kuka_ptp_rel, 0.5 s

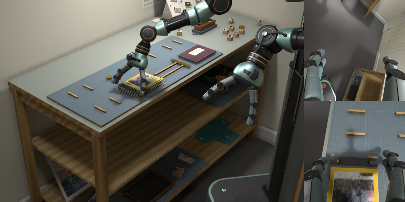R joints 23 1 47 30 -48 28, 610 -165 46, 41 36 -84, 70 -71 4, 126, tips 0 -73 146, 12 71 147, -12 73 146. L joints -40 70 138 7 -70 -143, 379 410 282, 55 31 -77, 80 -44 40, 126, tips 0 75 145, 12 -74 147, -12 -74 147. Torso joints 930. Base. Camera 798 1475 1008, -15 -83 -53, -99 17 1

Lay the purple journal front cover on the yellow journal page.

R: PTP_REL {A1 -11.01, A2 1.20, A3 23.28, A4 -6.97, A5 -8.41, A6 7.68}
L: PTP_REL {A1 -0.26, A2 0.38, A3 0.14, A4 -0.13, A5 0.01, A6 0.50}
